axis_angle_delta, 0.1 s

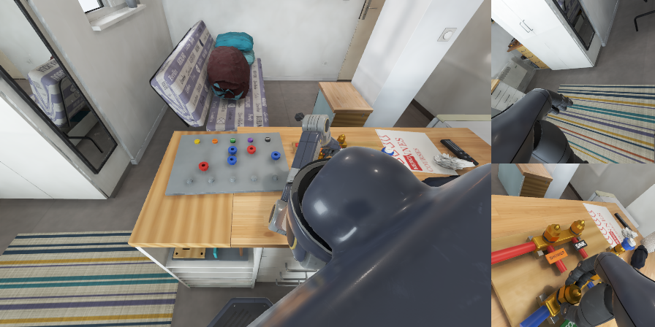R 257 -663 987, 1 0 -100, -29 -96 -1, 23, tips 15 28 124, 24 66 125, 6 67 125, -10 41 57, -22 41 52. L 422 329 1065, 0 0 -100, -100 0 0, 96, tips 15 12 123, 21 -106 124, 4 -106 125, -13 -107 122, -28 -104 102. Base. Head -45 48. Camera 89 -56 1549, 47 -47 -74, -71 -71 0

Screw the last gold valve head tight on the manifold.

right position: 0.0 -0.1 0.0; rotation: -0.02 0.02 -1.00 19.0; gripper: 0.9; thumb: 0.1 0.3 -0.1; index: -0.1 -0.2 -0.1; middle: 0.0 -0.2 -0.1; ring: -0.1 0.1 0.0; little: 0.0 0.0 0.0
left position: 0.0 0.0 0.0; rotation: 0.94 -0.34 0.03 0.1
base: 0.0 0.0 0.0
